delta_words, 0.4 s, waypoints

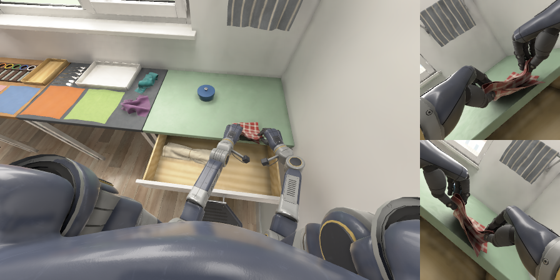R 267 636 390, -17 81 56, -14 -59 80, 0, tips 14 37 126, 19 52 126, 4 51 126, -13 47 121, -28 49 109. L 152 634 405, 31 81 50, -33 58 -74, 0, tips 16 -43 123, 21 -59 125, 4 -58 124, -12 -53 121, -28 -55 109. Base. Head 7 60. Camera 1506, 0 87 50, 100 0 0

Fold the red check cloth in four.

R right 1 up 15 away 7 tipnear 3 tipleft 1t503524491i500486495m500493497r500500500l500500500 L up 15 away 7 tipnear 3 tipleft 1t501488495i499510497m500504498r500499500l500500500 B500500500
